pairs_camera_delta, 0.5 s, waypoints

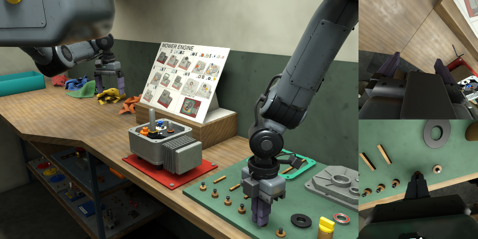R 195 236 749, 4 94 34, 51 27 -81, 7. L -291 -121 1325, 4 94 34, 94 8 -34, 94. Base. Camera 521, -4 -94 -34

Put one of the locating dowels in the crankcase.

R: position x=-32 y=-67 z=+8 rotation rx=+0.1 ry=+0.0 rz=+0.0 grip=-7 | L: position x=+0 y=+0 z=+0 | base forward=+0 left=+0 turn_left=+0.0
